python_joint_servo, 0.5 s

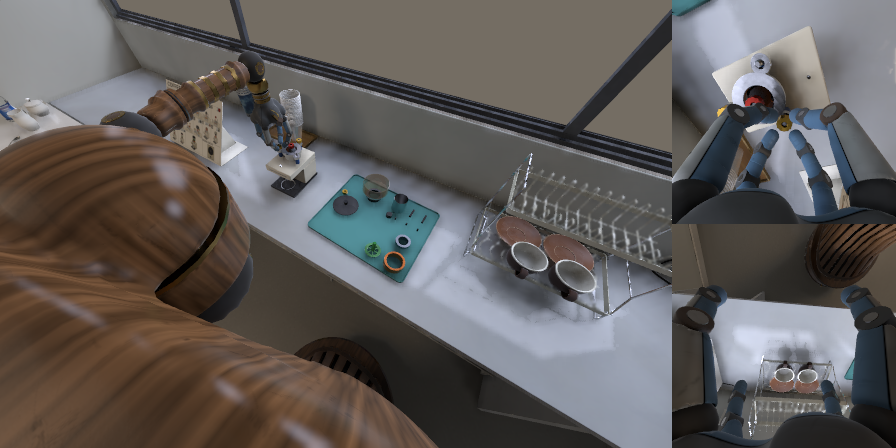R joints 102 97 -63 135 115 -104 -15, 365 -468 1303, 0 0 -100, 61 79 0, 195, tips 0 -110 179, 109 0 179, 0 109 179, -109 0 179. L joints 81 84 -87 79 88 -89 24, 621 711 1077, 5 -7 -100, -89 -45 -1, 30, tips 0 25 179, 25 0 179, 0 -25 179, -25 0 178. Torso joints 423. Base. Camera 93 42 1656, 47 33 -82, 57 -82 0
right.servo_j([1.783, 1.691, -1.098, 2.355, 1.999, -1.808, -0.265])
right.gripper.move(0.195)
right.move_thumb(0.000, -0.110, 0.179)
right.move_index(0.109, 0.000, 0.179)
right.move_middle(0.000, 0.109, 0.179)
right.move_ring(-0.109, 0.000, 0.179)
left.servo_j([1.408, 1.462, -1.521, 1.372, 1.528, -1.550, 0.425])
left.gripper.move(0.030)
left.move_thumb(0.000, 0.025, 0.179)
left.move_index(0.025, 0.000, 0.179)
left.move_middle(0.000, -0.025, 0.179)
left.move_ring(-0.025, 0.000, 0.178)
torso.move(0.423)
base.move(0.000, 0.000, 0.000)

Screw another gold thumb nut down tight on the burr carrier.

left.servo_j([1.408, 1.449, -1.510, 1.370, 1.516, -1.559, 1.370])
left.move_thumb(0.000, 0.024, 0.178)
left.move_ring(-0.024, -0.001, 0.179)
